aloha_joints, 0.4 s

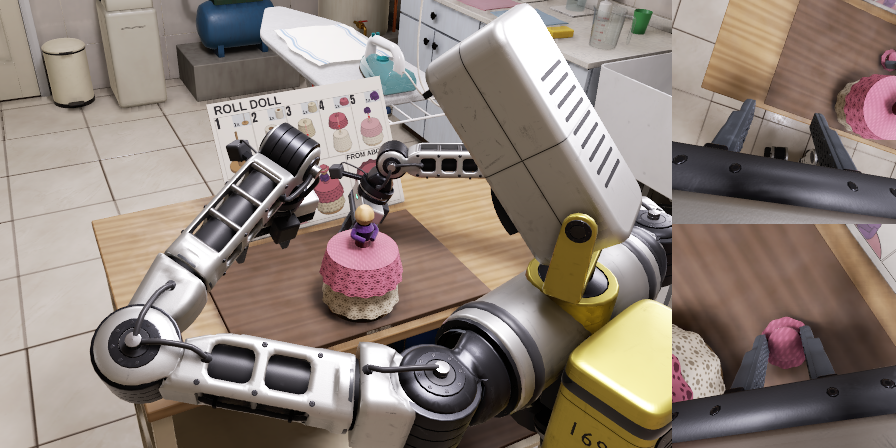R joints 84 34 -90 76 -88 60 -13, 584 -123 43, 25 35 -90, 81 -59 0, 36. L joints 101 50 -68 120 -92 101 62, 422 179 252, 42 -5 -91, -11 -99 0, 62. Torso joints 370. Camera -234 597 800, 64 -54 -55, -64 -77 2
[1.755, 0.881, -1.194, 2.093, -1.598, 1.765, 1.077, 0.56, 1.469, 0.596, -1.579, 1.331, -1.537, 1.056, -0.235, 0.32, 0.370]

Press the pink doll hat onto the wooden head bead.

[1.760, 0.878, -1.191, 2.088, -1.593, 1.770, 1.076, 0.56, 1.659, 0.618, -1.579, 1.425, -1.510, 1.179, 0.014, 0.00, 0.368]
